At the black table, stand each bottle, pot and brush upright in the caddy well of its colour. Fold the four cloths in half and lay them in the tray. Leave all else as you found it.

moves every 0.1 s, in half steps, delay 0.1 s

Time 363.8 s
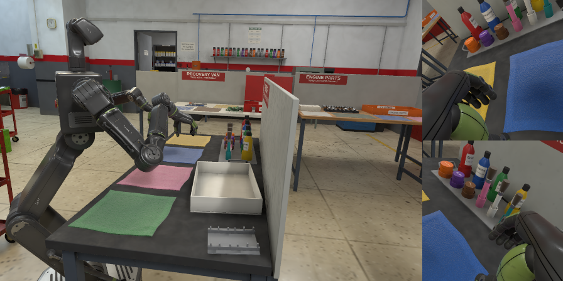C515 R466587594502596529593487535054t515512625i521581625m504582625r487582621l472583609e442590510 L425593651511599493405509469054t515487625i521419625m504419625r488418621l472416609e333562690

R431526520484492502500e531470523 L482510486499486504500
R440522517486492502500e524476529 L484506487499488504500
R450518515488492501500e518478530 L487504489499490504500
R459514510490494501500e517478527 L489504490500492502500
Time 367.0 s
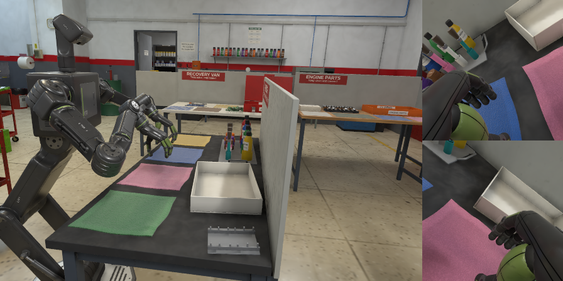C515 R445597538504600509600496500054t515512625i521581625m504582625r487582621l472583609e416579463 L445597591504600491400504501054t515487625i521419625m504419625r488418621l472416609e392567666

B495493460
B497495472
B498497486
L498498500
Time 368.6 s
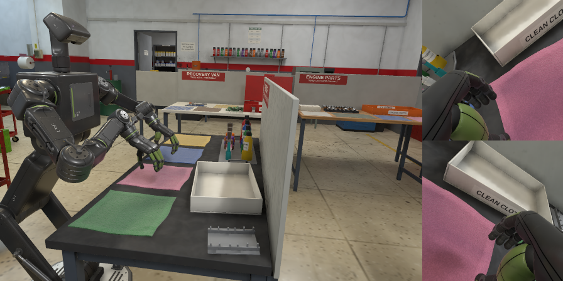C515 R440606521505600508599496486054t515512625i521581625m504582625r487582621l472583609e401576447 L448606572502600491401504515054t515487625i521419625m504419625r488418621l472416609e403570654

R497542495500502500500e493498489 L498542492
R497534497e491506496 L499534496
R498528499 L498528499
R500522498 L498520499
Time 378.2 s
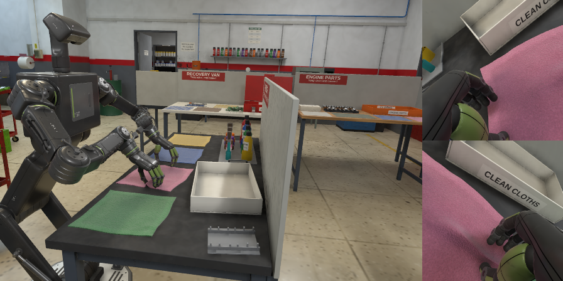C515 R440621520505600508599497485029t516531622i521571624m504580625r488576621l473578609e398576444 L448619571503600491401504515048t515485624i521422626m504422625r487421621l472419609e400576653

Rt499496502r500494500l500494500
R498496499t499495502i500500501
R498494500t499495501m500498501r500497500l500497500
R500494500r500498500l500498500
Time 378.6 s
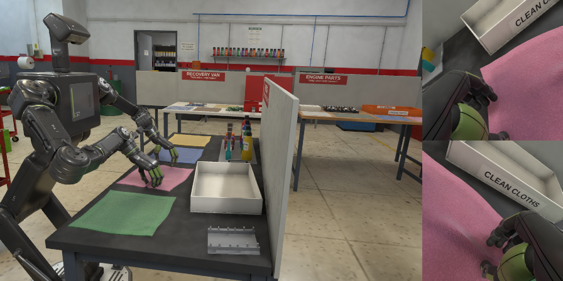C515 R440621520505600508599496485027t516530623i521569624m504576624r488570621l473572609e398576444 L448619571503600491401504515048t515485624i521422626m504422625r487421621l472419609e400576653

R500492500r500498500l500498500
R498492499t500498501
R498494499t500492501i500505500r500507500l500507500
R498496499t500489501i500509500m500504500r500511500l500511500
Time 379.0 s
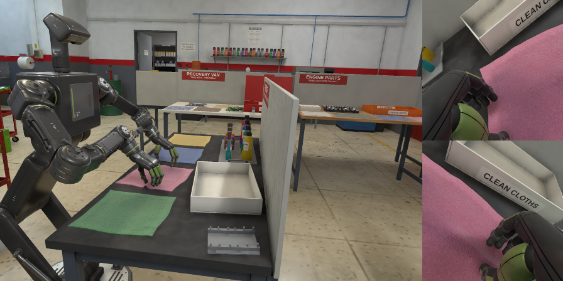C515 R440620520505600508599496485030t515527624i521569625m504575625r488568621l473570609e399576444 L448620571503600491401504515048t515485624i521422626m504422625r487421621l472419609e400576653

hold
hold
hold
R494498500500504500500 L500496498500504502500
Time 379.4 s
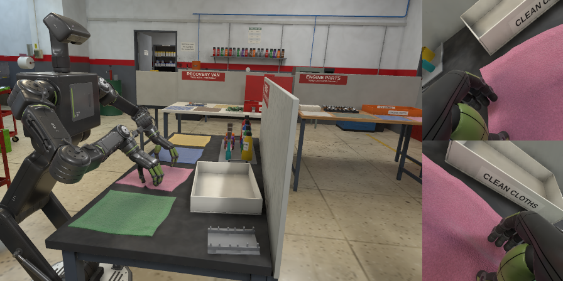C515 R440619520505600508599496485047t515516625i521578625m504578625r488578621l472580609e399576444 L448619571503600491401504515048t515485624i521422626m504422625r487421621l472419609e400576653

R489498499500506500500 L501496496500506502500
R487496497500508502500 L503496495500508500500
R487496497500508502500e507492502 L500498494500508500500
R485496498500508500500e511488501 L501498496500508502500
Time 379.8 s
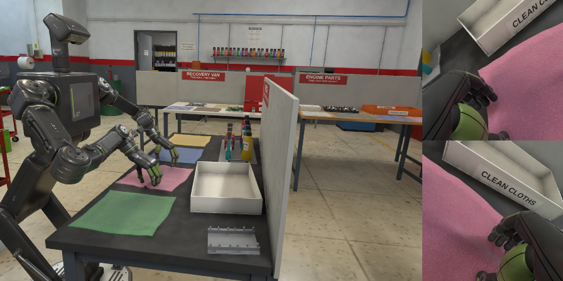C515 R439619520504600508598497481048t515516625i521578625m504579625r488579621l472581609e399576445 L448619570501600491402503519048t515485624i521422626m504422625r487421621l472419609e400575653

R487498497500508500500e511490501 L503498495500508502500
R489502499500506502500e509492502 L503500495500508500500
R491504498500506502500e507492502 L499504496500506500500
R494508500e506492500 L500508498
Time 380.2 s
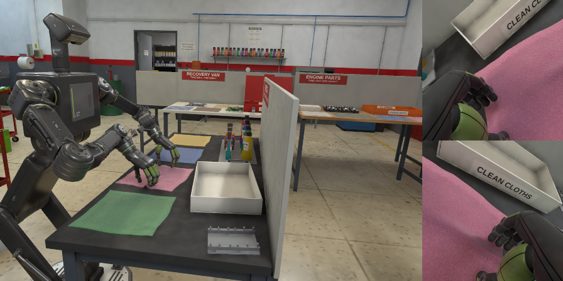C515 R436619519504600508597498475048t515516625i521578625m504579625r488579621l472581609e401574445 L449619569500600491403502525048t515485624i521422626m504422625r487421621l472419609e401575653

R496510499e506492500 L498510499
R498506499e504494499 L498506499
hold
Rt500499500
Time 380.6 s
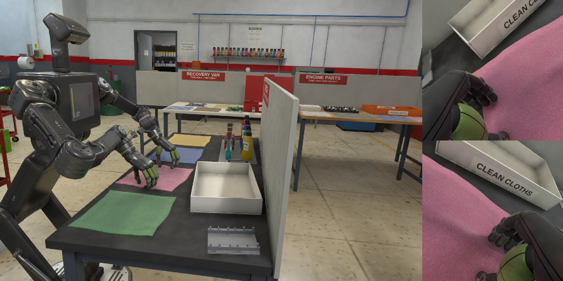C515 R436621519504600508596498474048t515516625i521578625m504578625r488579621l472581609e402572445 L449621569500600491403502526048t514485624i521422626m504422625r487421621l472419609e400575653

Lt501500500
Rt500502500r500496500l500496500 L498502500t501499500i500501500r500504500l500505500
R496504499t500507499i500498500m500499500r500495500l500495500 L496502501t501494500i500504500m500501500r500506500l500506500
R494504500t501513499i500495500m500497500r500495500e506492500 L494502501t501487499i500507499m500503500
R492504500t501520496i500490499m500495499e511486501 L492504500t502478496i500511498m500506499l500503500
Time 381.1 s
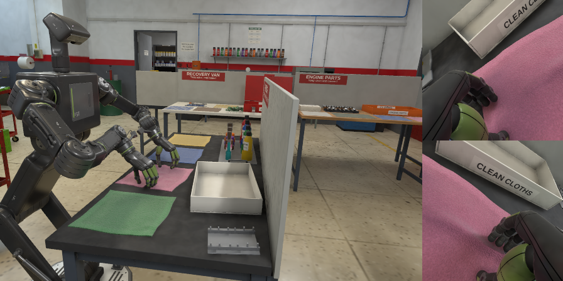C515 R435621520504600508596498474044t515518624i521577625m504578625r488575621l472577609e402572445 L449621569500600491403502526045t515483624i521424626m504422625r487426621l472424609e400575653

R492504502t502527493i499486498m500492499r500498500l500498500e509488502 L492504500t502472493i500514497m500509499r500503500l500503500
R492504502i499487498m500492499r500496500l500496500e507490502 L492502502t501480494i500512498m500509499r500505500l500505500
R492502500t501511497m500493500r500495500l500494500e509486502 L492502502t500491498m500507500r500506500l501506500
R492502500t498481506i501505502m500498502r500498500l500498500e508488500 L492502502t499501501i500503500m500505500r500507500l501507500
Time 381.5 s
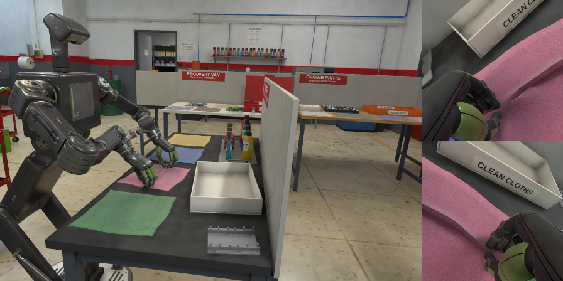C515 R435621520504600508596498474006t517545618i520563623m504570623r488571621l472573609e404569446 L448622570500600491403502526008t517457619i521438623m504431624r487430621l472428609e400575654

R492502500t498480506i501505502m500499502r500498500l500498500e507490502 L492502502t499504502i500501500r500506500l500506500
R490502501t499489504i501503501m500503501r500495500l500495500e504494501 L492502502t499504502i500500501r500505500
R490504501t500496501i500499500m500497501r500496500l500496500e500498502 L492502500i500501501m500502501l500503500
R492506500t500504500m500500501r500495500l500495500e502496501 L492502500r500502500l500502500
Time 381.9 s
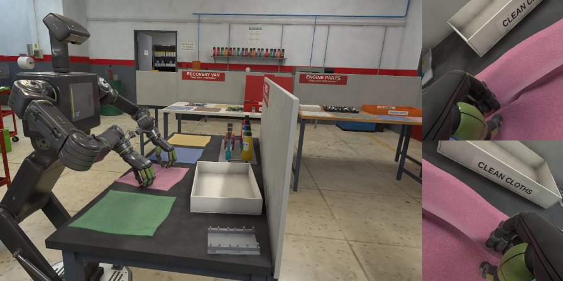C515 R433621520505600508596498474022t515530623i521567625m504569624r488567621l472569609e406567446 L447622570500600491403502526009t516461621i521439624m504434624r487437622l472435610e399575654

R492506500t501510498i500495499m500497500e505494503 L490502501t500498500i500503500m500503501r500502500l500503500
R490506501t502520494i500490497m500496499e503498503 L490504502t500495499i500504499m500504500r500503500
R490504501t502524490i499487496m500494498r500498500l500498500e500502502 L490504502t500492497i500505498m500504499l500502500
R490504502t502520491i499488496m500494498r500498500e503498503 Lt501488496i500507498m500505499r500502500l500502500
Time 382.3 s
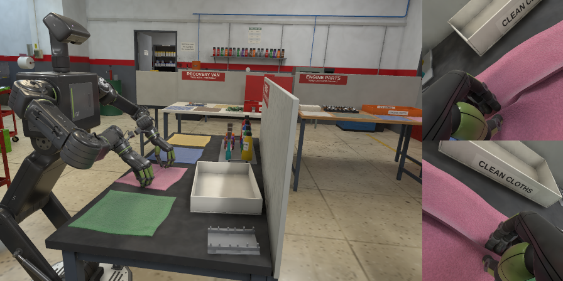C515 R432621520504600508596498474004t517543620i521560623m504564624r488563621l472565609e407566446 L446621570500600491404503526006t516460622i521441624m504437624r487440622l472438609e399575655

R492502502m500495499r500497500l500497500e507492504 L492504500t501486495i500508497m500505499r500502500
R492502500i500489497e505494503 L490504501t502482492i499511496m500506498
R492502500t502516492m500495499e500500502 L488504503t502482492i499512496m501507498r500502500l500502500
R490502501i500488496r500499500l500498500e503496503 L490504502t502481491i499513495m501507498
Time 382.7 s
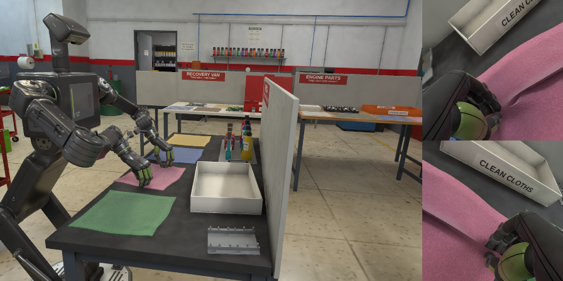C515 R431621521504600508596498474001t517545620i521559624m504562623r488560621l472562609e408564447 L445621570500600491403503526002t517457621i521442624m504439624r487442622l472440609e398575655

Rt502517492i499488496m500495499r500499500e505492505 L492504500
R494502500t502518492 Lt501481491i499514495m500507498r500502500l501502500
Ri499487496m500495499r500499501
Rt502518491m500494498r500499501l501499500 Lt501482492
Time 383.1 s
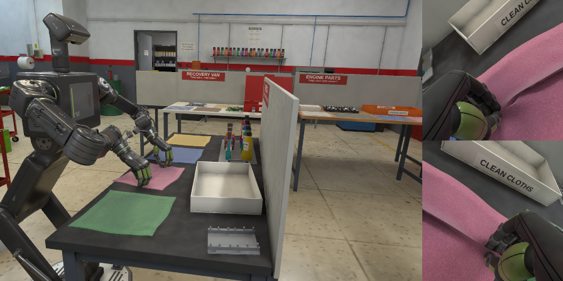C515 R431621521504600508597498474001t516545621i520560624m504561623r488559621l472561609e409563447 L444621570500600491403503526001t517456621i520442624m504440624r487444622l472442610e398574655

Rt502519491i500486495r500498500l501498500 Lt501481491i500515495m500507498r500501500l500501500
Ri500485495 L496506501t502480490m500508497l500501500
Li500516494r500501500
Rm500493498 Lt501479490i500516494m501508497r500501500l500502500
Rt502520490r500499500l500499500
Ri499485494 Lm501508497r500501500
R496504499m501493498 Li499517493m500509496r500501500
Lt501478489
Lr500501500
R496502499t502521489r500499500l500499500 L496504501
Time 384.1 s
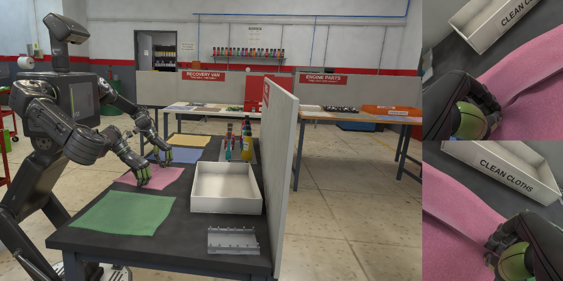C515 R431621521504600508596498474000t517544621i521559625m504560624r488556621l473558609e409563447 L444621570500600491403503526000t517456622i520442625m504441625r487447622l473445610e398574655

R498494499 L498498500
R500484498 L500488500l500501500
R504470499i499484494 L502474500m501508497
R506460499 L502462500
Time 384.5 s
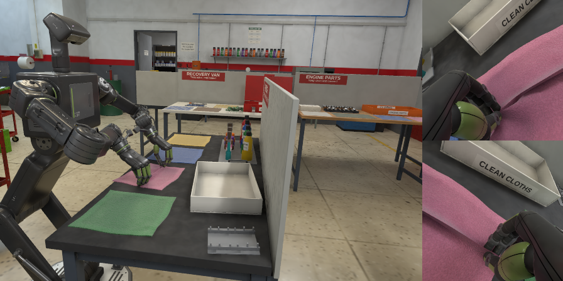C515 R431619521504600508597499474000t517544622i521559625m504560624r488555621l473557609e409562447 L444620571499600491403502526000t517455621i519442625m504444624r487448622l472446610e398574655

R507452496500498498500 L503454497
R509448496 L507450496i501518493r500501500
R513448495499498496500t501522489m500493497 L511448495499498496500
R518450491499498496500 L513448493m500506497
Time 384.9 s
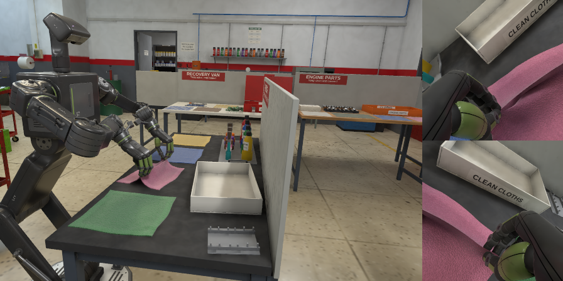C515 R433609520505600508597497475000t517544622i522559625m505560624r488555621l473557609e411557446 L446610570500600491403502526000t517451620i521444625m505446623r487448622l472446609e401571655

R522452490499496494500i498484494 L514448492499496494500t502484492l500501500e524486490
R522454490498496492500 L516450490498496492500i497516494e526486487
R524452488498496492500 L518452489500496492500
R524452488500496492500r500499500l500499500 L518452491500496492500t502485492i497517493m500503499r500501500
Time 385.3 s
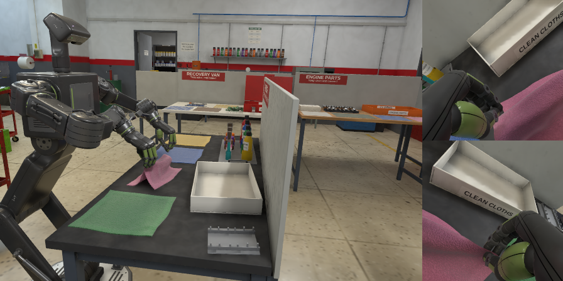C515 R439599518509599507597492477000t517544622i522559625m504559624r488555621l473557609e411550444 L450599568505599490403507523000t517449619i522444625m505449622r487449622l472447610e406569653

R526454489500496492500 L518452491498496492500t502484491l500501500
R524456490498496492500 L518454489498496492500t499507505i499506500m500500503r500504500l500504500
R520460491499496494500 L516458492498496492500r501500500l500500499
R518464491499496494500 L513464493499496494500t499507503i499505499m500497502r500499500l500499500
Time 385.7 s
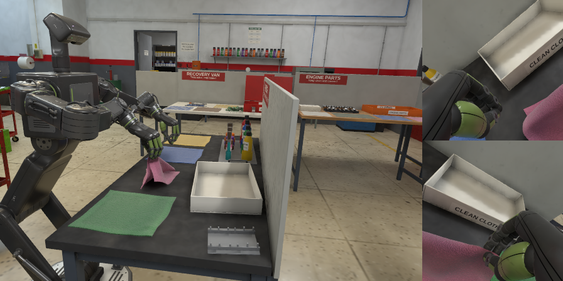C515 R445589516515599506597487480000t517544622i522559625m504559624r488554621l473556609e410544441 L455589567511599489403513520000t516452622i521444627m504449624r487451622l472449610e411567650

R514468492499496494500 L511470493499496494500t500490496i499512496m500503499
R511476495 L507476496t500495498i500507497m500502499
R505488497 L501486498t500497499i500505498
Li500505498m500501500
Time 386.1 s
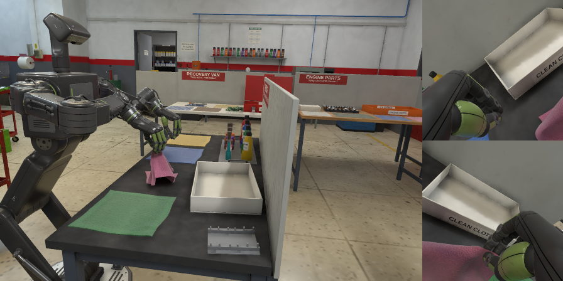C515 R448584515517598506597484483000t517544622i522559625m504559624r488554621l473556609e409540439 L457584566514598489403516518000t515455624i521447626m504449625r487449622l472447610e414566647

hold
hold
hold
hold
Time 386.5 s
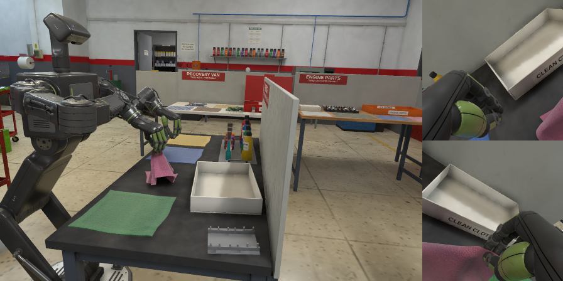C515 R448584515517598506597484482000t517544622i522559625m504559624r488554621l473556609e409540439 L457584565514598489403516518000t515456624i522447626m504449625r487449622l472447610e414566647

hold
Li499504499
hold
hold
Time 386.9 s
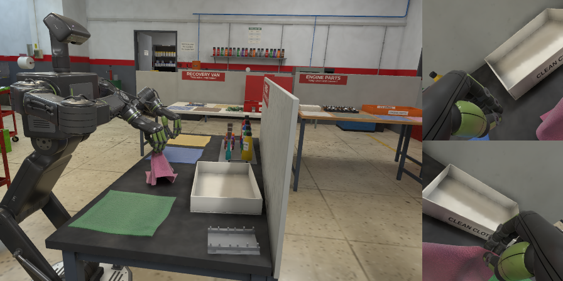C515 R448584515517598506597484482000t517544622i522559625m504559624r488554621l473556609e409540439 L457584565514598489403516518000t515456624i521447626m504449625r487449622l472447610e414566647

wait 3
Lt500498499
L498500499t500499499i500503499r500499500l500499500
L497506495499500502500t500510501i501492501m500492501r500490502l498490502
L498514492t500526502i501474502m499473502r500478502l499478503
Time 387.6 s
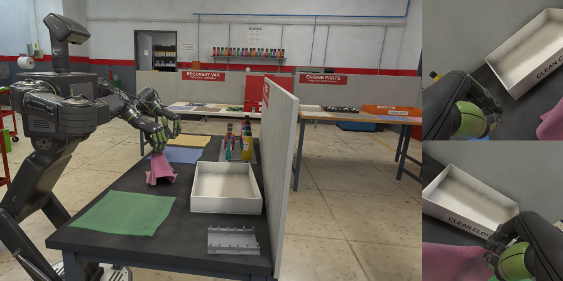C515 R448584515517598506597484482000t517544622i522559625m504559624r488554621l473556609e409540439 L457584565514598489403516518000t515457624i521447626m504449625r487448622l472447610e414566647

L498518490499498504500t500532502i502465500m500468501r499468500l499470501
L498520490499498504500t500531500i499472499m500471499r501475499l501474497
L497522488499498504500i499485497l502486497
L497520488497500505500t500509499i498495498m500492499r501491499l502492498
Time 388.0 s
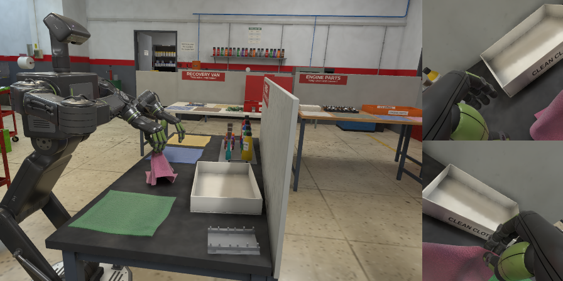C515 R448584515517598506597484482000t517544622i522559625m504559624r488554621l473556609e409540439 L457589563510599488402512516065t515493625i522412626m504414626r488416622l472416611e414569645

L498518490497500505500l501493498
L498520490499498504500l500494498
L498522490499498504500
L498520490499498504500
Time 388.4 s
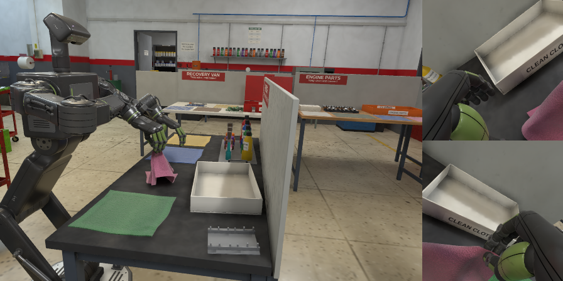C515 R448584515517598506597484482000t517544622i522559625m504559624r488554621l473556609e409540439 L457593561507599487402509515070t515496625i521411625m504411626r488411622l473410609e414571644

L498520490497500505500
L498520490497500505500
L498520490499498504500
L498518490499498504500
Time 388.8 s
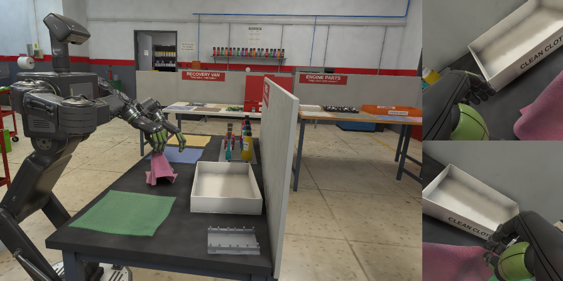C515 R448584515517598506597484482000t517544622i522559625m504559624r488554621l473556609e409540439 L457598559504599485401506515070t515496625i521410625m504411626r488410622l473410609e414573643

L496516491
L496514493499500502500
hold
hold
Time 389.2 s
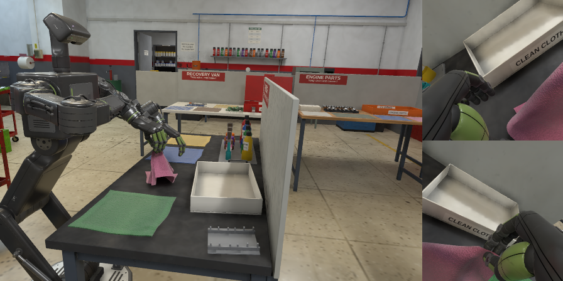C515 R448584515517598506597484482000t517544622i522559625m504559624r488554621l473556609e409540439 L456602557501599484401504514070t515496625i521410625m504411626r488410622l473410609e413575641

L498498499
L497508495
L495518489
L494526485
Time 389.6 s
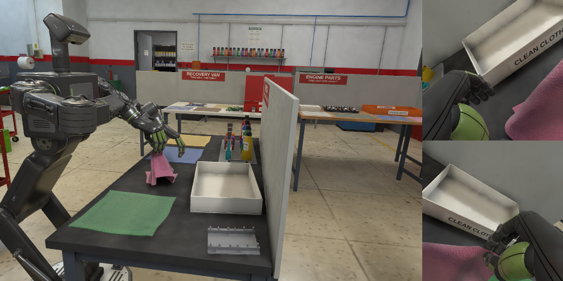C515 R448584515517598506597484482000t517544622i522559625m504559624r488554621l473556609e409540439 L456604557501599484401504514070t515496625i521410625m504411626r488410622l473410609e413576641

L493534481
L494538483e497516488
L494538485t500496500i500505500m500505500r500505500l500503500e496514491
L496536491l500503500
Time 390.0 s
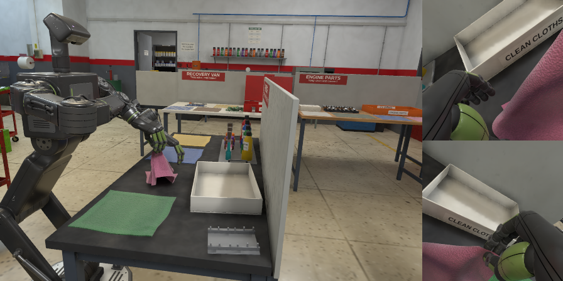C515 R448584515517598506597484482000t517544622i522559625m504559624r488554621l473556609e409540439 L455611553501599484401504514070t515495625i521411625m504411626r488410622l473411609e412580638

L497534497
L498526500m500501500l499498499
L498518500t500493500i500504500m500502500
Lt500499500i500502500m500501500
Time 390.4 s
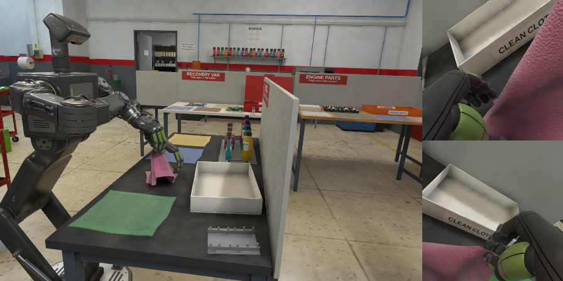C515 R448584515517598506597484482000t517544622i522559625m504559624r488554621l473556609e409540439 L455618552501599484401504514061t515492625i521415625m504415626r488415622l474417611e410582638

L498500500t500495500i500504500m500502500
Lt500502500i500498500m500499500
hold
Lt500496500i500505500m500505500r500505500l499497498
Lt500496500i500505500l499497498
Lr500505500l499497498
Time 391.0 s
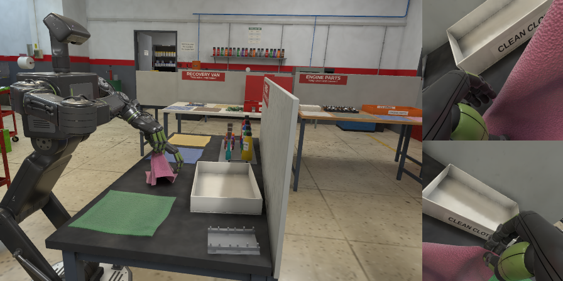C515 R448584515517598506597484482000t517544622i522559625m504559624r488554621l473556609e409540439 L455619552501599484401504514057t515489625i521417625m504417626r488416622l473417611e410583638

Lt500496500i500505500m500506500r500505500l499497498
Lt500496500m500506500r500505500l499497498
Lt500496500i500505500m500506500r500505500l499497498
Lt500496500i500505500m500506500r500505500l499492498
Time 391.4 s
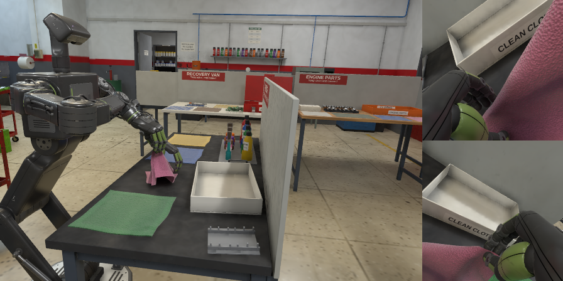C515 R448584515517598506597484482000t517544622i522559625m504559624r488554621l473556609e409540439 L455619552501599484401504514044t515483625i521425625m504425626r488423622l473417611e410583638

Lt500495500i500505500m500506500r500505500
Lt500495500i500505500m500506500r500506500
Lt500495500i500505500m500506500r500506500
Lt500495500i500505500m500506500r500506500
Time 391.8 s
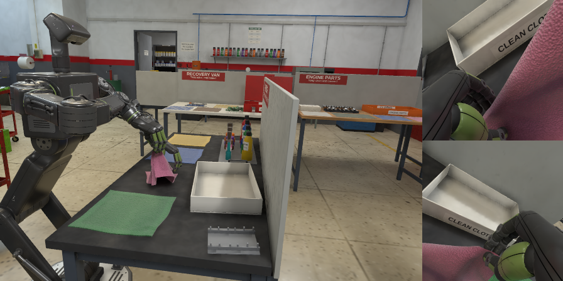C515 R448584515517598506597484482000t517544622i522559625m504559624r488554621l473556609e409540439 L455619552501599484401504514031t515478625i521431625m504433626r488430622l472410609e410583638

Lt500494500i500505500m500506500r500506500
Lt500495500i500505500m500506500r500506500
Lt500494500i500505500m500506500r500506500
Lt500495500i500505500m500506500r500506500
